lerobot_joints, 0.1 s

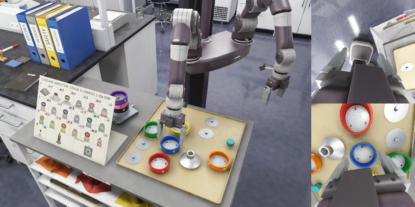R joints 43 39 16 98 -13 13 23, 384 -506 62, 13 -19 -97, -82 -58 0, 94. L joints -22 32 20 93 0 35 22, 449 35 107, 0 0 -100, 0 -100 0, 94. Torso joints 703. Base. Camera 1050 -918 877, -70 36 -62, 49 87 -4
{"right_j1.pos": 43.1, "right_j2.pos": 39.4, "right_j3.pos": 16.5, "right_j4.pos": 98.3, "right_j5.pos": -12.5, "right_j6.pos": 13.0, "right_j7.pos": 23.5, "right_grip.pos": 100, "left_j1.pos": -21.5, "left_j2.pos": 32.4, "left_j3.pos": 19.6, "left_j4.pos": 92.5, "left_j5.pos": 0.0, "left_j6.pos": 35.5, "left_j7.pos": 21.6, "left_grip.pos": 100, "t1.pos": 703.5, "forward.pos": 0.0, "left.pos": 0.0, "turn_left.pos": 0.0}

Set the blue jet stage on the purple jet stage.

{"right_j1.pos": 43.2, "right_j2.pos": 39.5, "right_j3.pos": 16.5, "right_j4.pos": 98.4, "right_j5.pos": -12.0, "right_j6.pos": 12.5, "right_j7.pos": 23.0, "right_grip.pos": 100, "left_j1.pos": -21.5, "left_j2.pos": 32.4, "left_j3.pos": 19.6, "left_j4.pos": 92.5, "left_j5.pos": 0.0, "left_j6.pos": 35.5, "left_j7.pos": 21.5, "left_grip.pos": 100, "t1.pos": 703.5, "forward.pos": 0.0, "left.pos": -0.1, "turn_left.pos": 0.0}
